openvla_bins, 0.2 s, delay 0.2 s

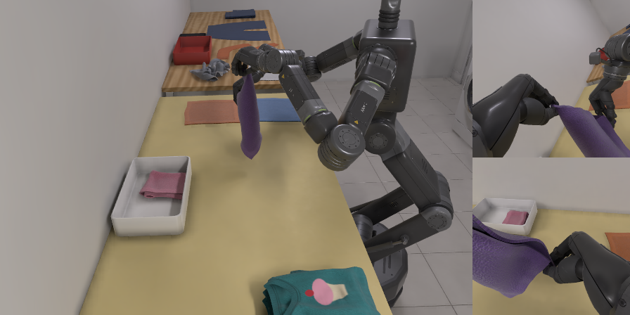R 28 -197 1494, 4 100 -8, -98 6 19, 0, tips 16 39 125, 22 52 126, 6 49 126, -12 47 121, -28 49 110. L 25 -287 1304, -35 41 84, 49 85 -21, 0, tips 16 -41 125, 21 -55 127, 4 -44 123, -13 -47 122, -27 -49 109. Base. Camera 823, -3 -85 -53

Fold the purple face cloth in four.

127 123 130 131 127 128 0 128 128 128 128 128 128 128 128 128 128 128 128 128 128 128 128 130 128 125 127 127 0 128 128 128 128 128 128 128 128 128 128 128 128 128 128 128 128 128 128
